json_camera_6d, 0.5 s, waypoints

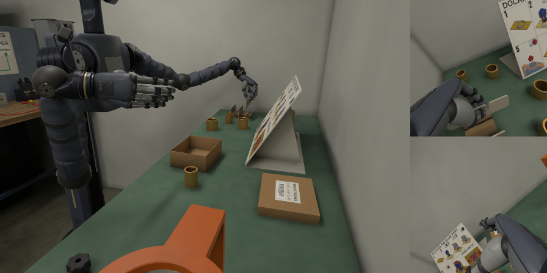R -124 -134 621, 67 -16 73, 74 27 -62, 96, tips 15 -12 123, 21 106 124, 4 106 125, -13 107 122, -28 104 102. L 239 -209 1384, -10 99 1, -95 -10 31, 0, tips 15 -39 124, 23 -53 125, 6 -53 125, -10 -41 57, -21 -41 53. Base. Camera 385, -1 -94 -34
{"right": {"position": [-0.124, -0.134, 0.621], "rotation": [0.098, -0.950, -0.297, 0.738, 0.270, -0.619], "gripper": 0.096, "thumb": [0.015, -0.012, 0.123], "index": [0.021, 0.106, 0.124], "middle": [0.004, 0.106, 0.125], "ring": [-0.013, 0.107, 0.122], "little": [-0.028, 0.104, 0.102]}, "left": {"position": [0.239, -0.209, 1.384], "rotation": [-0.311, -0.020, -0.950, -0.945, -0.100, 0.311], "gripper": 0.000, "thumb": [0.015, -0.039, 0.124], "index": [0.023, -0.053, 0.125], "middle": [0.006, -0.053, 0.125], "ring": [-0.010, -0.041, 0.057], "little": [-0.021, -0.041, 0.053]}, "base": [0.000, 0.000, 0.000]}

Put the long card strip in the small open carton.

{"right": {"position": [-0.125, -0.134, 0.621], "rotation": [0.098, -0.950, -0.298, 0.738, 0.270, -0.619], "gripper": 0.096, "thumb": [0.015, -0.012, 0.123], "index": [0.021, 0.106, 0.124], "middle": [0.004, 0.106, 0.125], "ring": [-0.013, 0.107, 0.122], "little": [-0.028, 0.104, 0.102]}, "left": {"position": [0.186, -0.193, 1.274], "rotation": [-0.311, -0.024, -0.950, -0.945, -0.103, 0.311], "gripper": 0.000, "thumb": [0.016, -0.049, 0.120], "index": [0.022, -0.048, 0.123], "middle": [0.006, -0.049, 0.123], "ring": [-0.010, -0.043, 0.056], "little": [-0.021, -0.042, 0.051]}, "base": [0.000, 0.000, 0.000]}
